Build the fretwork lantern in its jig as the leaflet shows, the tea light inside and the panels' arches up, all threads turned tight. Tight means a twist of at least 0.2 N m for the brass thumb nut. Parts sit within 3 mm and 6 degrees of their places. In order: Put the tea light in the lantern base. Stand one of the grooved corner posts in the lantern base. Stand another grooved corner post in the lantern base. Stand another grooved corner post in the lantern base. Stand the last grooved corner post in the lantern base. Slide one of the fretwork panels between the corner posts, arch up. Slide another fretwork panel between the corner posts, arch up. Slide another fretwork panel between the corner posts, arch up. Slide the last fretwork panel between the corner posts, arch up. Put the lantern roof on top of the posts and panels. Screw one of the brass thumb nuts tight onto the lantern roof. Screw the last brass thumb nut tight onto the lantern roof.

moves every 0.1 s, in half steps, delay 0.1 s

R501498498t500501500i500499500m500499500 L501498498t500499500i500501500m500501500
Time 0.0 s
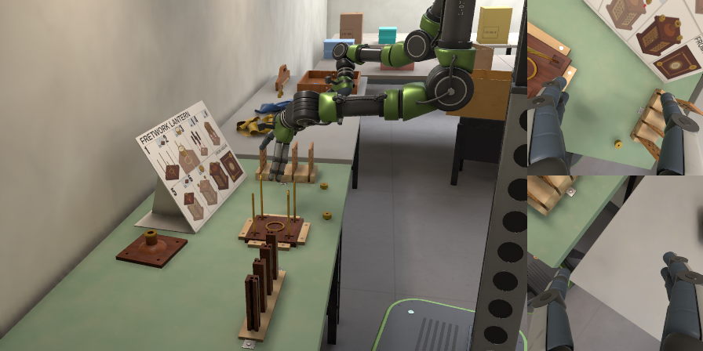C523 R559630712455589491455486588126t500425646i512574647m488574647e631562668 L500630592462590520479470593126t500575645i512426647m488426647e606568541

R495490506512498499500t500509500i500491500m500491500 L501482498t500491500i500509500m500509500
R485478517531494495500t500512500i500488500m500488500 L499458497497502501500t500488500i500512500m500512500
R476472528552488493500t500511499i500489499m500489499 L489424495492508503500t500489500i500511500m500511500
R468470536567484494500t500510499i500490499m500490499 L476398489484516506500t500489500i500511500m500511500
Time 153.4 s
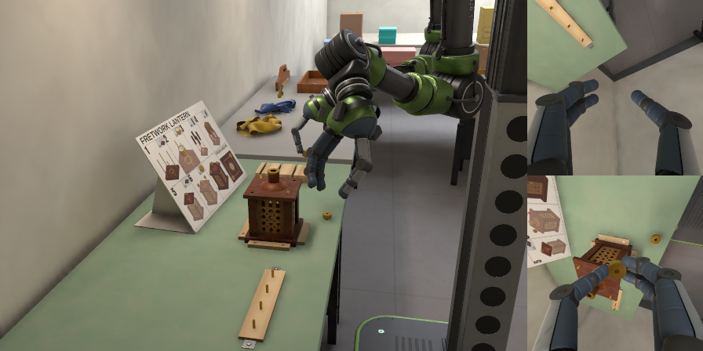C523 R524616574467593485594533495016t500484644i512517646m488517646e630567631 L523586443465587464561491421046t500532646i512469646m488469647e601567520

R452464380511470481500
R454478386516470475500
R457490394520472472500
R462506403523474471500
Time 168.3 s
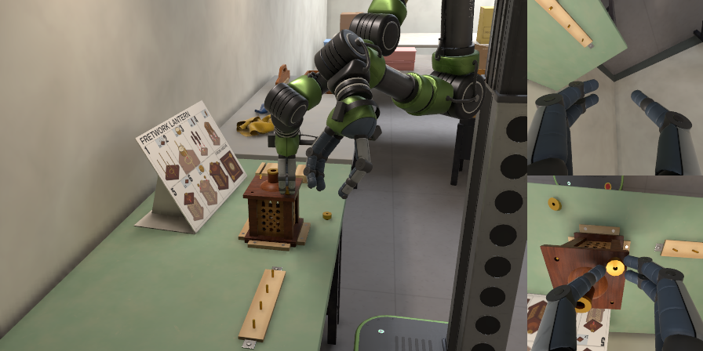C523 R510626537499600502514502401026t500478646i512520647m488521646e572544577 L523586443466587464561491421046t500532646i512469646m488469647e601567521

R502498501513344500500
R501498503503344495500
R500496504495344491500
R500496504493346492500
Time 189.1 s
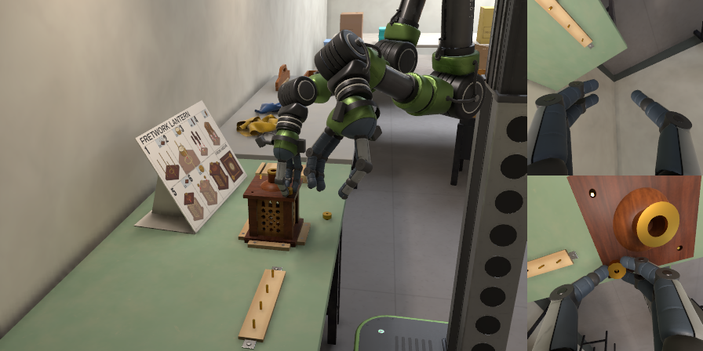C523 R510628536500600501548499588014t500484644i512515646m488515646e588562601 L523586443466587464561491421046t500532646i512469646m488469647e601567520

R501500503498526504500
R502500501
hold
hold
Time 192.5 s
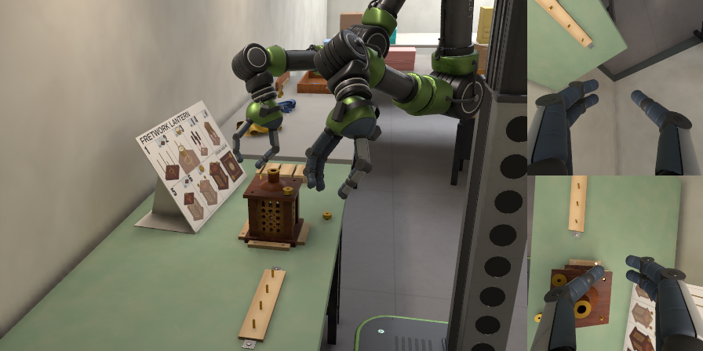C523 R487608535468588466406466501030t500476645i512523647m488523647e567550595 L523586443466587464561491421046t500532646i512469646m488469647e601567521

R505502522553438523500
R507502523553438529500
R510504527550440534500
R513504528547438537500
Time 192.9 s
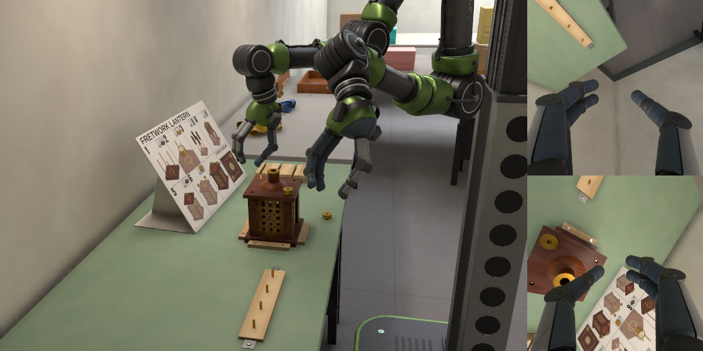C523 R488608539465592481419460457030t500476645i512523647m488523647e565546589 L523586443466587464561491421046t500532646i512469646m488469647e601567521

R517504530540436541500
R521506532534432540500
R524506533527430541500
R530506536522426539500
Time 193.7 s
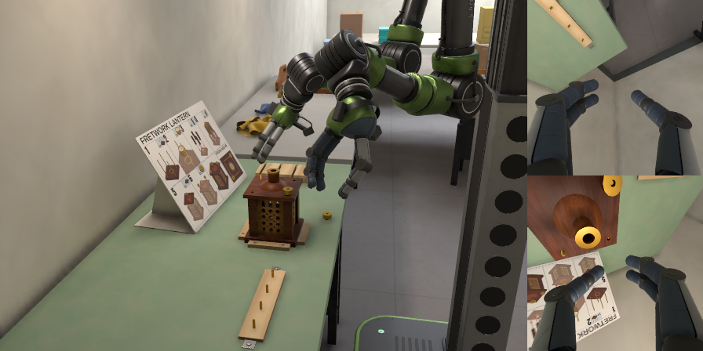C523 R495610549446578469496461408030t500476645i512523647m488523647e591563601 L523586443466587464561491421046t500532646i512469646m488469647e601567521

R559506543513416510500
R565506541517416501500
R569504541522418495500
R574504539527420490500
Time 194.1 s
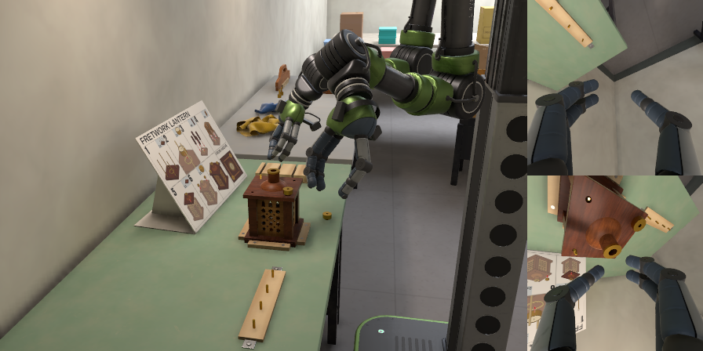C523 R505612555461579453541469414030t500476645i512523647m488523647e605567613 L523586443465587464561491421046t500532646i512469646m488469647e601567520

R578504536535422487500
R581504534542426486500
R584510533547428489500
R585520531551432491500
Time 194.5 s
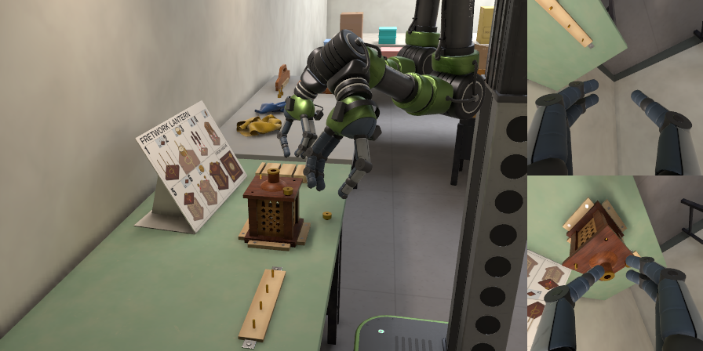C523 R518613561487590458573480435030t500476645i512523647m488523647e611568617 L523586443466587464561491421046t500532646i512469646m488469647e601567520

R585542531553434496500
R584566528551436500500
R574596526545444503500
R561616520536454504500
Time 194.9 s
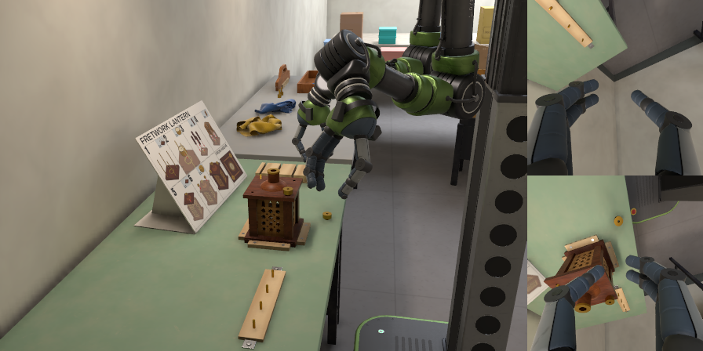C523 R531621566501599484592493462030t500476645i512523647m488523647e615568620 L523586443466587464561491421046t500532646i512469646m488469647e601567520

R543630516526466506500
R531632510516478503500
R517616506510486502500
R510592502
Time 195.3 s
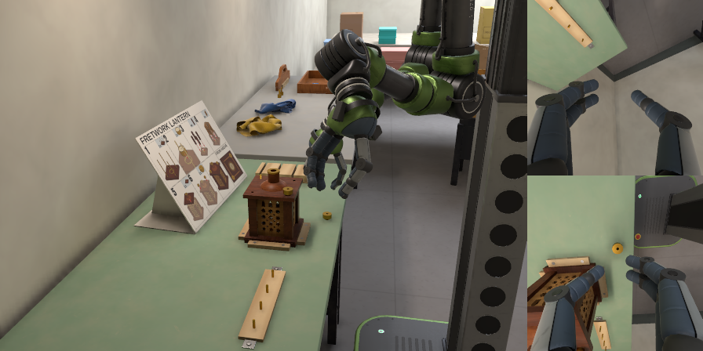C523 R538641569500600499598500480030t500476645i512523647m488523647e618568623 L523586443465587464561491421046t500532646i512469646m488469647e601567520

R505556503
R504528502
hold
hold
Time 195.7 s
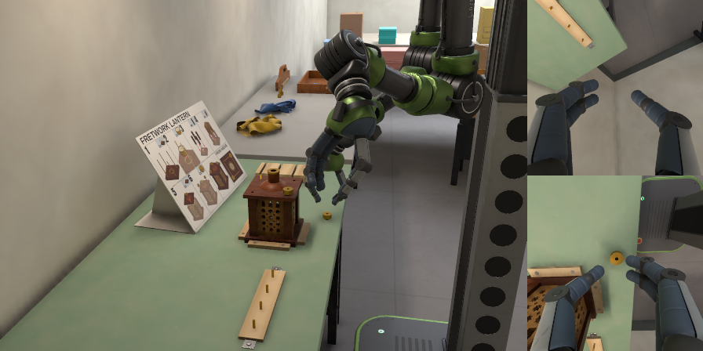C523 R539651569500600501598500482030t500476645i512523647m488523647e617568621 L523586443466587464561491421046t500532646i512469646m488469647e601567520

hold
hold
hold
R500498500
hold
R500500500
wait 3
R502520501t500496500i500504500m500505500
R503542499t500495500i500505500
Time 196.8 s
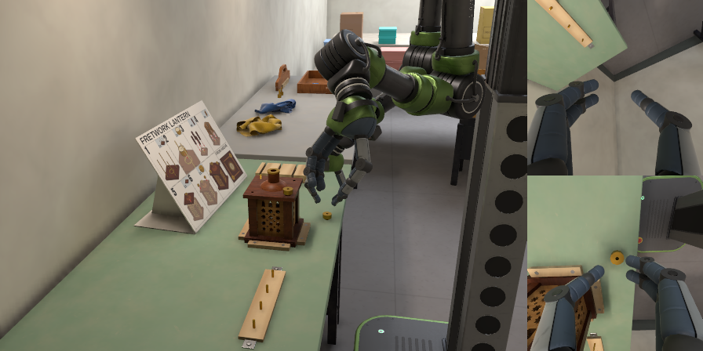C523 R539651569500600500598500482030t500476645i512523647m488523647e617568621 L523586443466587464561491421046t500532646i512469646m488469647e601567520

R503558499
R502560501m500502500
R502542501
R502522501
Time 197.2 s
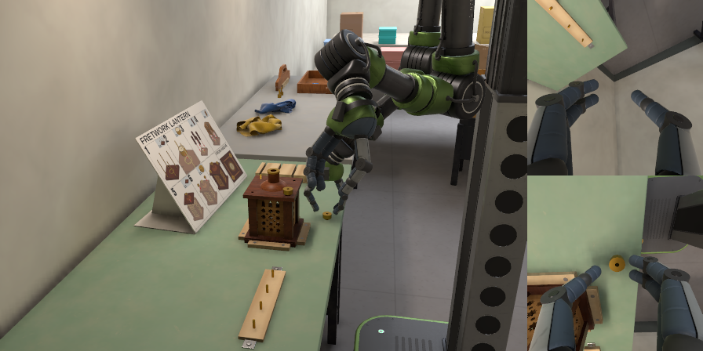C523 R539659569500600501598500482039t500471645i512528647m488527647e614568619 L523586443466587464561491421046t500532646i512469646m488469647e601567520

R504508502
hold
hold
hold
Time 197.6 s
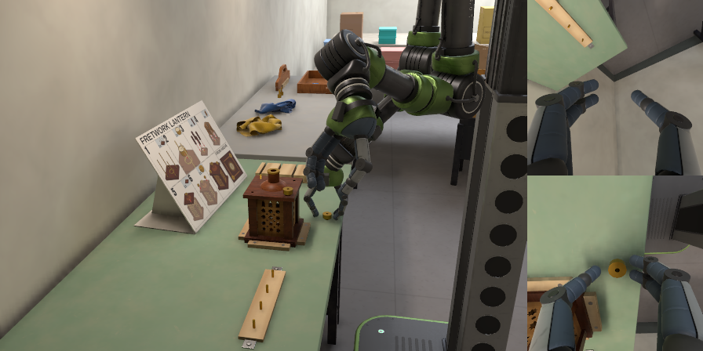C523 R539662569500600500598500482039t500471645i512528647m488528647e613568618 L523586443466587464561491421046t500532646i512469646m488469647e601567520

hold
R502500501498502499500t500504500i500495500m500496500
R502502501t500512500i500488500m500488500
Rt500509500i500492500m500492500
Rt500504499i500496499m500496499
Rt500503500i500496499m500497500
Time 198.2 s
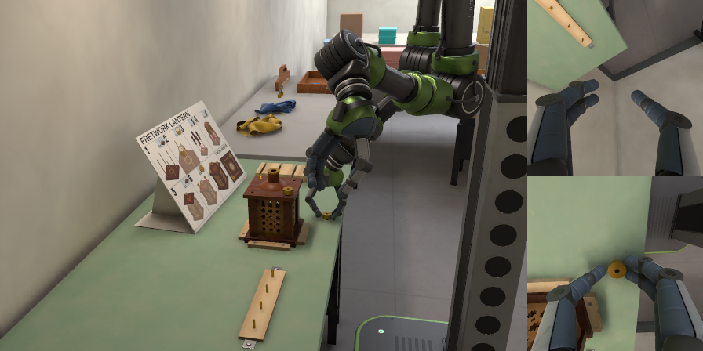C523 R539662569500600500598500481023t500480645i512520647m488520647e613568618 L523586443466587464561491421046t500532646i512469646m488469647e601567520

Rt500503499m500497499
Rt500508498i500493498m500494498
R502494501t500512496i500491497m500491497
R502476501t500511496i500491497m500491497
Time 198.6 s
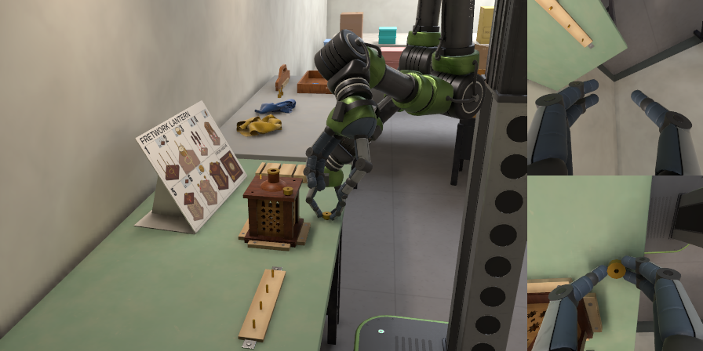C523 R539662569500600500598500481018t500482645i512517646m488518646e613568618 L523586443466587464561491421046t500532646i512469646m488469647e601567520

R502450501t500511496i500490497m500490497
R499416502
R499390502499498502500
R495372502
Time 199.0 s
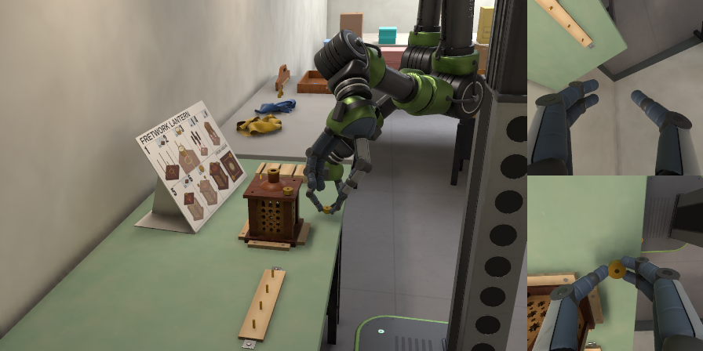C523 R539656569500600500598500481015t500484644i512516646m488517646e615568620 L523586443466587464561491421046t500532646i512469646m488469647e601567520

R492366503499496502500
R479364503498496504500
R467368504497494507500
R441382503495488511500
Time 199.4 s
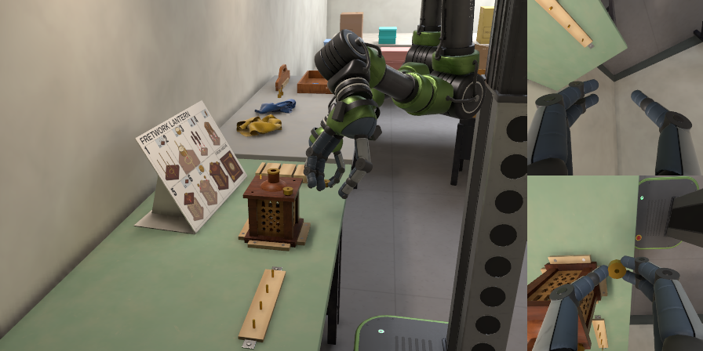C523 R536632569498600499598502483015t500484644i512516646m488517646e619568624 L523586443465587464561491421046t500532646i512469646m488469647e601567520

R417400503494482513500
R399416495497476507500
R390430486503474499500
R380446479506474492500
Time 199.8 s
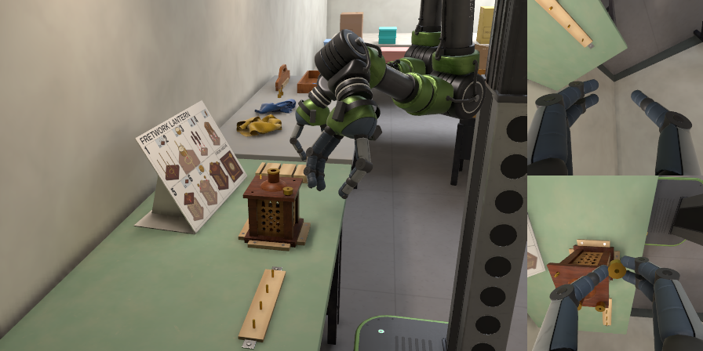C523 R525617569493600496599506491015t500484644i512516646m488517646e616568621 L523586443465587464561491421046t500532646i512469646m488469647e601567520

R374464476508478488500
R372486480506484492500
R381508486504488495500
R412530494
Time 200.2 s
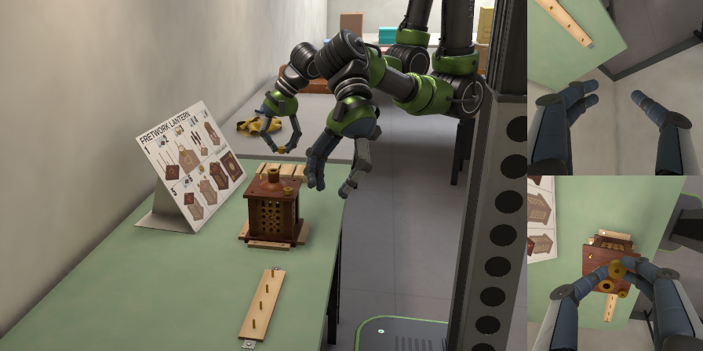C523 R505611566499600499600501504015t500484644i512516646m488517646e597566610 L523586443466587464561491421046t500532646i512469646m488469647e601567520

R448542498
R479536501
hold
hold
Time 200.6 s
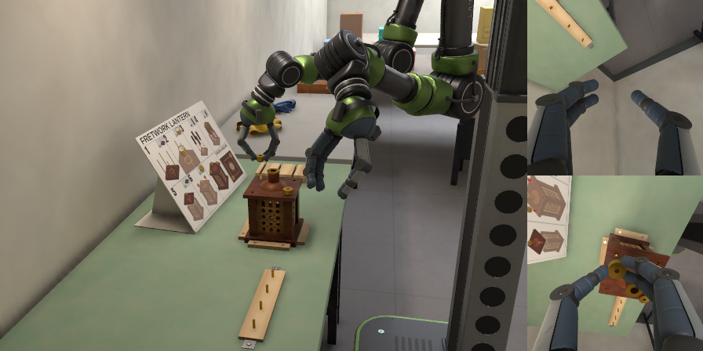C523 R493616565501600500600499507015t500484644i512516646m488517646e587562606 L523586443466587464561491421046t500532646i512469646m488469647e601567521

hold
hold
R502514501
R503530499503498499500
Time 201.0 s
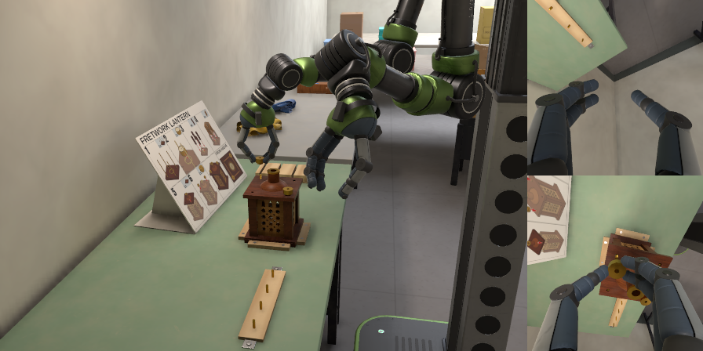C523 R493617565500600500600500507015t500484644i512516646m488517646e587562606 L523586443466587464561491421046t500532646i512469646m488469647e601567521

R503540499504498497500
R503540499
R502538501
R502532501
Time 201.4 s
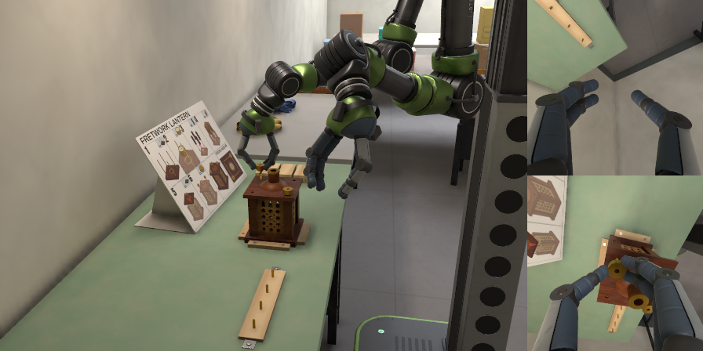C523 R493623565501600501600499508015t500484644i512516646m488517646e586562605 L523586443466587464561491421046t500532646i512469646m488469647e601567521

R502520501
hold
hold
hold
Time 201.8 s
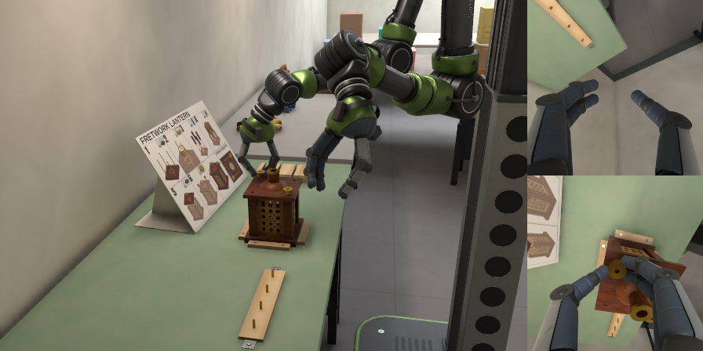C523 R493627565501600501600499508015t500484644i512516646m488517646e586562605 L523586443465587464561491421046t500532646i512469646m488469647e601567521

R503500504499544502500t500508497i500491497m500493498
R503500504498588504500t500506498i500493498m500495499
R504500506500626504500t500505499i500494498
R502498505500644504500t500505499i500495498m500496499
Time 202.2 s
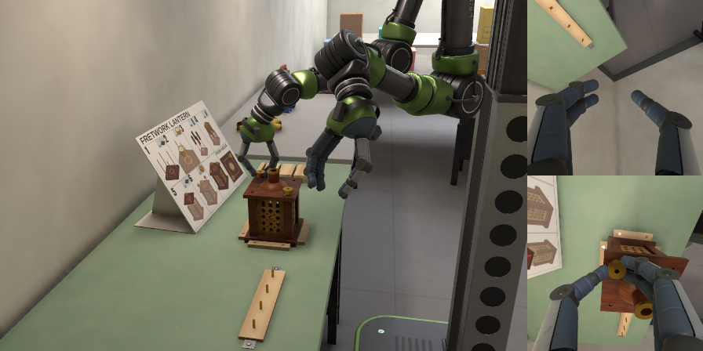C523 R493627565502600500599499489016t500483645i512516646m488517646e585561604 L523586443466587464561491421046t500532646i512469646m488469647e601567520

R503498504501652503500
R503498504501654503500t500505498i500496498m500497499
R503498504501656503500t500504498i500496499
R503498504502656501500i500497499
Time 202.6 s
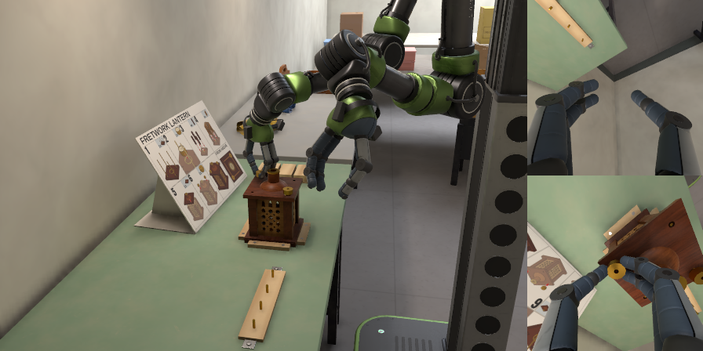C523 R493627565500600499550499414016t500483645i512516646m488517646e573553594 L523586443465587464561491421046t500532646i512469646m488469647e601567521

R503498504502656501500t500504499
R504498502500654500500m500498500
R505498503500654500500
R505498503498654499500
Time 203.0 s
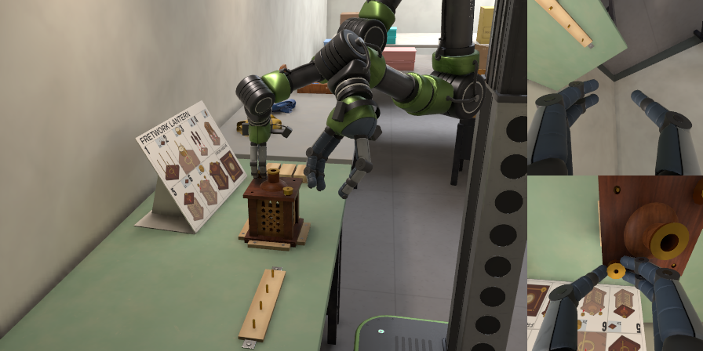C523 R493627565498600499477499403016t500482645i512515646m488516646e561544589 L523586443465587464561491421046t500532646i512469646m488469647e601567521

R505498503496656498500
R504498502496656498500
R504498502496656498500
R503498499495656496500
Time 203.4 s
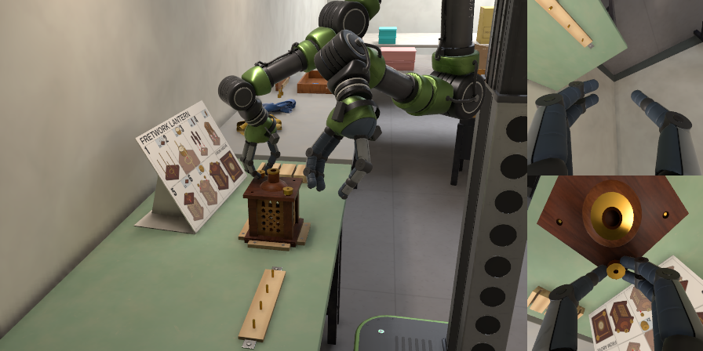C523 R494627565497600500411498455016t500482645i512515646m488516646e550534590 L523586443466587464561491421046t500532646i512469646m488469647e601567521

R502498501493656492500
R502500501489656490500
R500500500488656488500i500498500
R500500500489656486500
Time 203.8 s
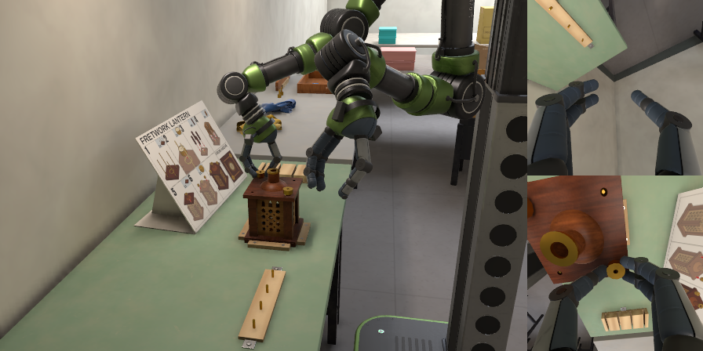C523 R493627565500600500408500539017t500482645i512515646m488516646e554541599 L523586443466587464561491421046t500532646i512469646m488469647e601567521

R500500500495656491500
R500500500504656497500
R501498498508656502500
R501498498508656506500
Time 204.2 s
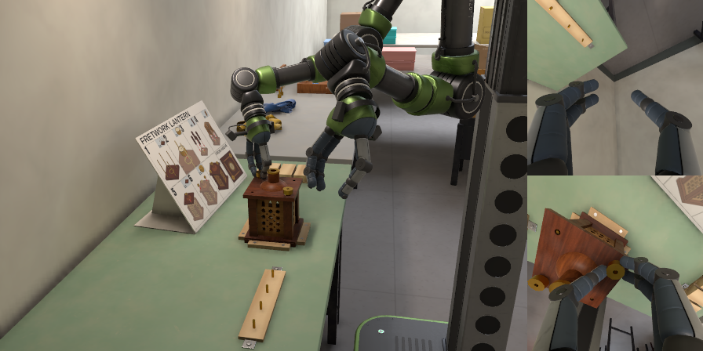C523 R493628565504600497471504596017t500482645i512515646m488516646e567553607 L523586443466587464561491421046t500532646i512469646m488469647e601567521

R500498500506652507500
R499496502504646506500
R497496501499616506500
R498496499497574505500
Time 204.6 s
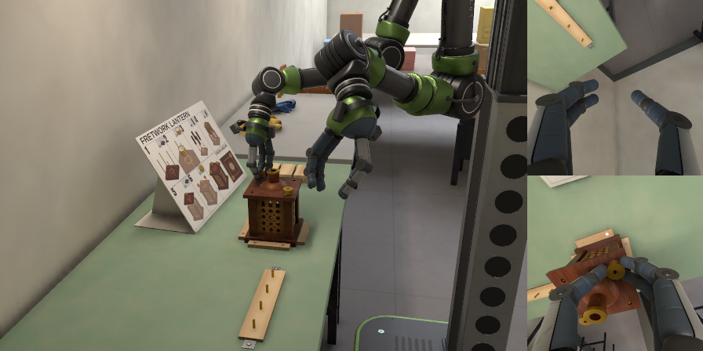C523 R493628565502600502553498584017t500482645i512515646m488516646e582561608 L523586443466587464561491421046t500532646i512469646m488469647e601567520

R500496500497534505500
hold
hold
hold
